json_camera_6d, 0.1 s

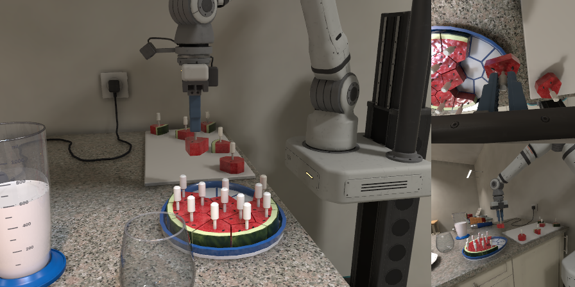R -41 -38 764, 0 96 28, -9 -28 96, 11. Camera 323, -1 -96 -28
{"arm": {"position": [-0.041, -0.038, 0.764], "rotation": [-0.996, 0.027, -0.084, -0.088, -0.280, 0.956], "gripper": 0.011}}

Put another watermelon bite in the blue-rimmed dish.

{"arm": {"position": [-0.002, -0.023, 0.726], "rotation": [-0.980, 0.058, -0.192, -0.201, -0.274, 0.941], "gripper": 0.009}}
